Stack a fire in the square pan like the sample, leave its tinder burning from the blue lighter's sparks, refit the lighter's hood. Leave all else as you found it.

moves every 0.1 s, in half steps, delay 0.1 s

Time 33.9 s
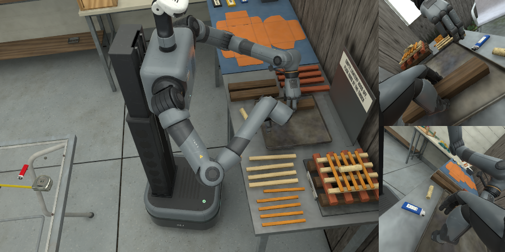C551 R557798494499600501494499600054t517512624i527582625m506582625r487540567e496767415 L589810530498600499489501599046t517475623i527410628m506415624r486457556e520769607

R500498509502500499500 L499502489t500504501i501491498r500503511
L501500488i500496497
L502500490t500503500i500502497
L501498493
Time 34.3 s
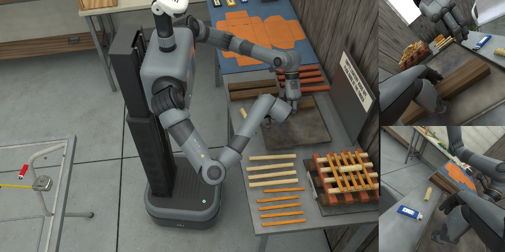C551 R557798496499600501494499600054t517512624i527582625m506582625r487540567e496767415 L589810528498600499489500599052t517479624i528406626m506415624r487460566e521769606

L500492496t500501500i499507499
L499474498t500501500i500501500
L499454503t500509500i499508500m500503500
L497436508t500508500
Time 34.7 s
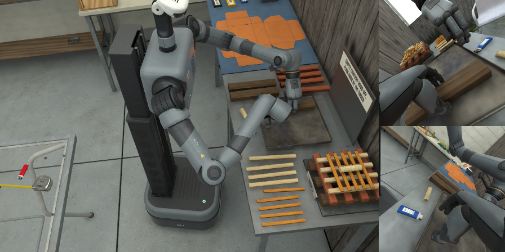C551 R557798495499600501494498600054t517512624i527582625m506582625r487540567e496767415 L589805527498600499489500599052t517483624i527413625m506416624r487460567e522768607

L490430518t500506500
L477452546
L464480578t500503500i500497500m500497500
L452498601t500506500i501494500m500494500
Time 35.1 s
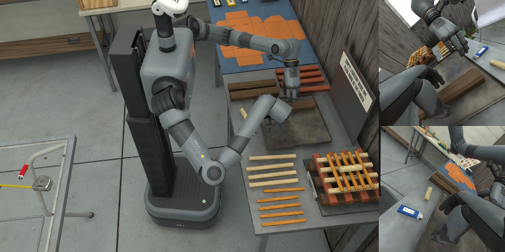C551 R557798495499600502494498600054t517512624i527582625m506582625r487540567e496767415 L586795534498600500489500599054t517488624i527418624m506418624r487460567e521765611

L449502609500500500500
L448504612e415488564
L447506610502500499500
L447506610
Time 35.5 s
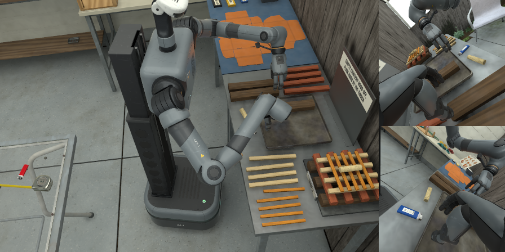C551 R557798496499600502494498600054t517512624i527582625m506582625r487540567e496767415 L575795558499600499489501599065t516494624i527413624m506412624r487460567e504763626

L448506612
R500500500 L446506613500502500500
L446506613
L448504612
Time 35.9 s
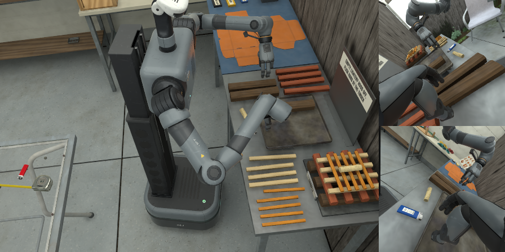C551 R557798495499600502494498600054t517512624i527582625m506582625r487540567e496767415 L563796584501600499490501599065t516494624i527413624m506412624r487460567e480757637

L447504610
L450506607
L454506601502500499500
L464504578
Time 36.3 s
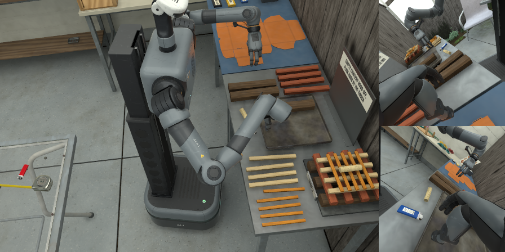C551 R557798495499600502494498600054t517512624i527582625m506582625r487540567e496767415 L552796606501600499490501600065t516494624i527413624m506412624r487460567e466755638

L474504554
L487502528
hold
hold
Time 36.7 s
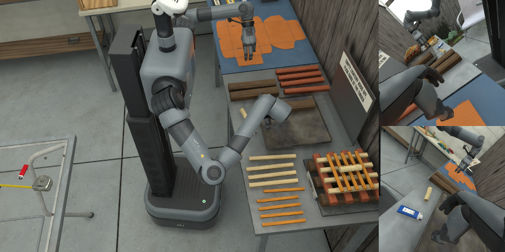C551 R557798495499600501494498600054t517512624i527582625m506582625r487540567e496767415 L549797614501600500490500600065t516494624i527413624m506412624r487460567e462755638

hold
R497500521
R496498548
R494496578
R491496599
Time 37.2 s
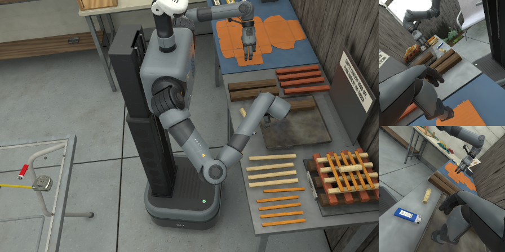C551 R557798502499600501494499600054t517512624i527582625m506582625r487540567e500768420 L549797614501600500490500600065t516494624i527412624m506412624r487460567e462754638

R488498613
R487496616
R488496618
R488496618
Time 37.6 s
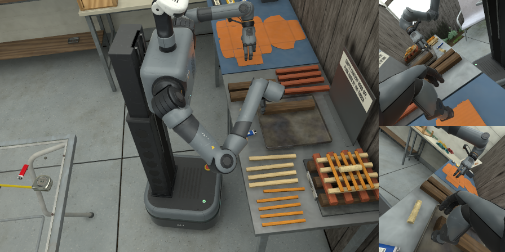C551 R555797526499600501493499600054t517512624i527582625m506582625r487540567e510770435 L549797614501600500490500600065t516494624i527412624m506412624r487460567e462754638

R488496618
R488496618
R488496618e539478581
R489498615e537468580
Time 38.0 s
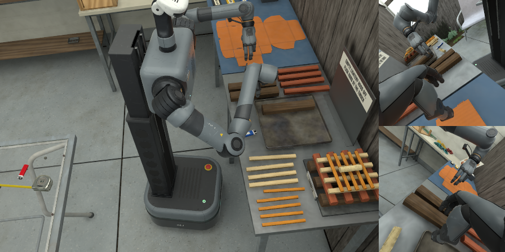C551 R552796549499600501493499600054t517512624i527582625m506582625r487540567e516769449 L549797614501600500490500600065t516494624i527412624m506412624r487460567e462754638

R490514604e521478579
R492530587
R496540553
R498540519
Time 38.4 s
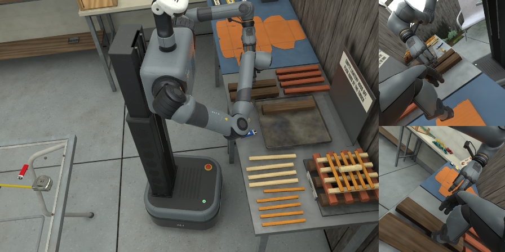C551 R550800573499600500493499600054t517512624i527582625m506582625r487540567e521765468 L549797614501600500490500600065t516494624i527412624m506412624r487460567e462754638

R500526500
hold
hold
hold
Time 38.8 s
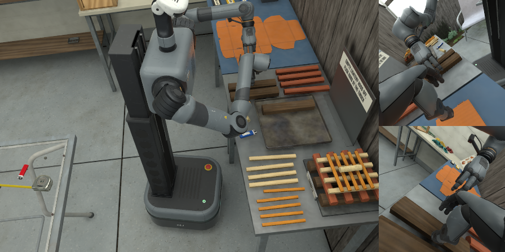C551 R550805573499600501494499600054t517512624i527582625m506582625r487540567e520766468 L549797614501600500490500600065t516494624i527412624m506412624r487460567e462754638

R508508498
R514516496500502500500
R512514497
R504510498
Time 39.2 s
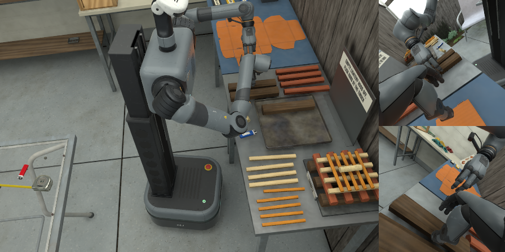C551 R552806573499600501494499600054t517512624i527582625m506582625r487540567e520766468 L549797614501600500490500600065t516494624i527413624m506412624r487460567e462754638

R500510500
R500510500
R500506500
hold
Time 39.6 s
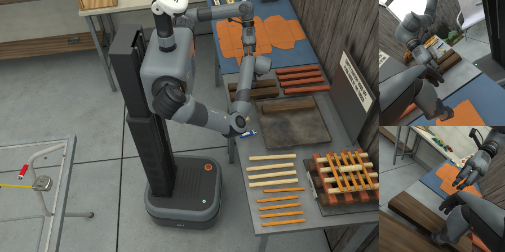C551 R552809573499600501494499600054t517512624i527582625m506582625r487540567e520767468 L549797614501600500490500600065t516494624i527412624m506412624r487460567e462754638

R498504505
R499508512
R498514514
R498520514
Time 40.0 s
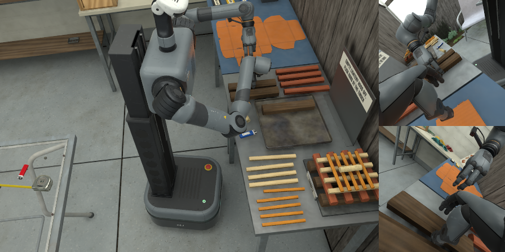C551 R552810575499600501495499600056t516510624i527582625m506582625r487540567e519767470 L549797614501600500490500600065t516494624i527413624m506412624r487460567e462754638

R498524510
R500520504i500497500m500497500
R500512500i499492500m500491500 L500500500
R499504498i500495500m500495500
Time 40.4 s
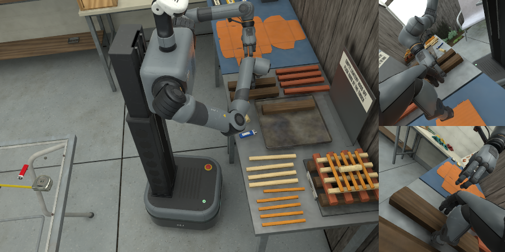C551 R552814576499600501494499600054t517510624i527580625m506581625r487540567e518767471 L549797614501600500490500600065t516494624i527413624m506412624r487460567e462754638

R501500497i500495500m500495500
R501500497t500503500i500499500m500499500
Rt501509499i500496499m500496499r500500499
Rt500502500i500497500m500497500r500500501
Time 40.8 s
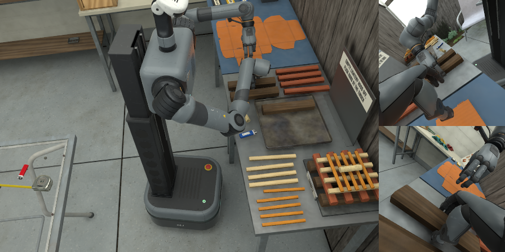C551 R552814576499600501495499600044t517513624i526574625m506574625r487540567e518768471 L549797614501600500490500600065t516494624i527413624m506412624r487460567e462754638

R499494498t500503500i500498500m500498500r500500499
R499484498t500510499i500495500m500495499r500500498
R500468500t501518497i499492498m500492497r500500497
R500452500t501519497i499492498m500492497r500500497
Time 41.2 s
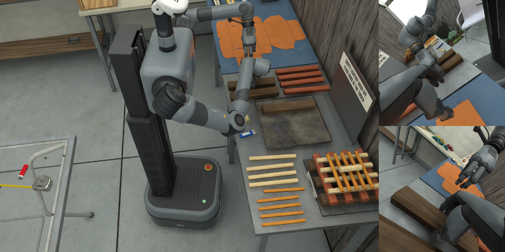C551 R552811576499600501495499600042t517515624i526573625m506573625r487540565e519767470 L549797614501600500490500600065t516494624i527413624m506412624r487460567e462754638

R503442497t502520497i499489498m500489497r500500497
R508438488r500500497
R519450465r500500497
R534468440r500500497
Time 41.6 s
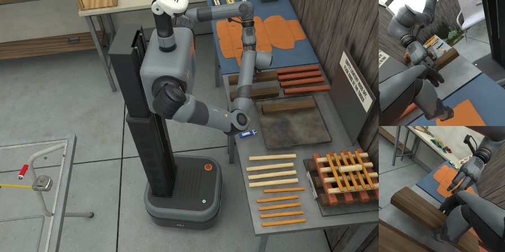C551 R553801574499600501494499600041t517515624i526572625m506572624r487540561e521764469 L549797614501600500490500600065t516494624i527412624m506412624r487460567e462754638

R549480416500498500500
R559482398t501519497i499491498m500491498r500501498
R562482392t501518497r500501498
R562482392
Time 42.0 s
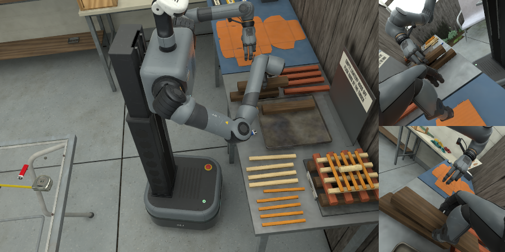C551 R566796552500600502494498600041t516515624i526572625m506572625r487541558e522762454 L549797614501600500490500600065t516494624i527413624m506412624r487460567e462754638

R562482392t502517497i499492498m500492497r500501499
R562482392
R561484393498498501500t502516498r500501499
R562486395t501518498r500501499
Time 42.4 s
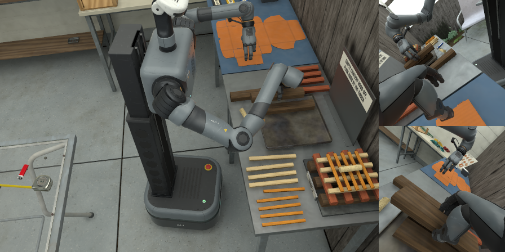C551 R579792529499600501493499600041t517515624i526572625m506572624r487542557e522759443 L549797614501600500490500600065t516494624i527413624m506412624r487460567e462754638

R558500401t501519497i499491498m500491497
R550518413500500500500t502520496
R530536446
R512542479t502519497
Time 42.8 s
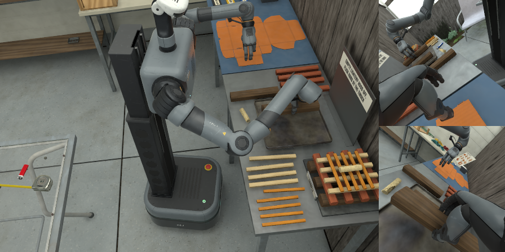C551 R589796511499600502493498600041t517515624i526572624m506572624r486543556e521757438 L549797614501600500490500600065t516494624i527412624m506412624r487460567e462754638

R501528497
hold
hold
hold
